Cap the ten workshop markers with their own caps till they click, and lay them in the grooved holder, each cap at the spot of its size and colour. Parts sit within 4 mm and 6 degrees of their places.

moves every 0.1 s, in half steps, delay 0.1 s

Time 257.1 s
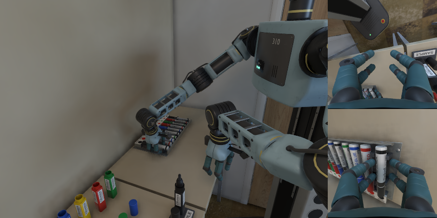C523 R488637453516590541465544417030t519477631i519523631m481523631r481477631e540560470 L543613382508599514436515425033t519524631i519475631m481475631r481525631e564550303

R498472489
R494448480
R491430475496500501500t499494500i500506500m500506500r500494500
R489412476483500507500t499490500i500510500m500510500r500490500
R487400484467500512500
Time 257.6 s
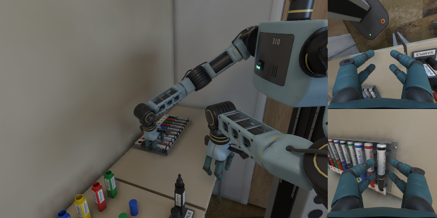C523 R487629449515591540465542416035t519474631i519526631m481525631r481474631e538558470 L543613382508599514436515425033t519524631i519475631m481475631r481525631e564550303

R488386493454500518500
R488382500447500521500
R492404503456500517500
R495438503471500510500
R498470501486500504500
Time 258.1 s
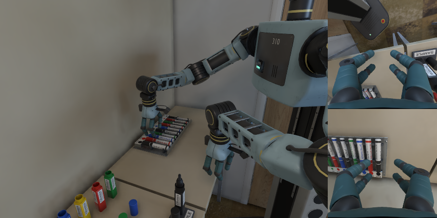C523 R484608447504599511462512408049t518467631i519533631m481532631r481467631e540556489 L543613382508599514436515425033t519524631i519475631m481475631r481525631e564550303

hold
hold
hold
hold
hold
hold
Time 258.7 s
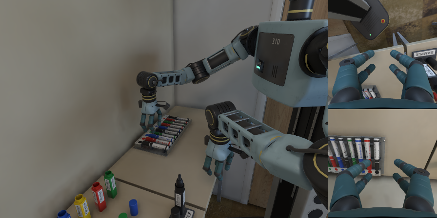C523 R483606447503600507462508408049t518467631i519533631m481533631r481467631e541556492 L543613382508599514436515425033t519524631i519475631m481475631r481525631e564550303

hold
R502500499
hold
hold
hold
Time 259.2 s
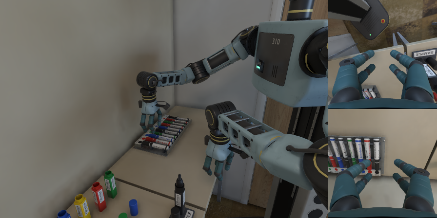C523 R483606447503600507462508408049t518467631i519533631m481533631r481467631e541556492 L543613382508599514436515425033t519524631i519475631m481475631r481525631e564550303

R503498501
hold
hold
hold
hold
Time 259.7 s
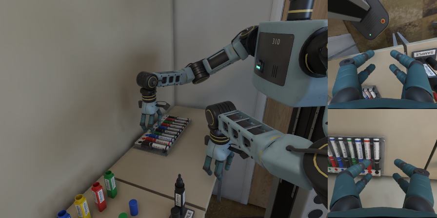C523 R483606447503600507462508408049t518467631i519533631m481533631r481467631e541556492 L543613382508599514436515425033t519524631i519475631m481475631r481525631e564550303

done
